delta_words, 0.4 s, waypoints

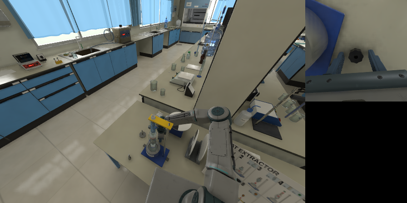R 65 823 443, 0 100 1, 5 -1 100, 56. Base. Camera 842, 0 67 74, 100 0 0

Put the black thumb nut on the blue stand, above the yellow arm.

R right 0 close 55 B500500500
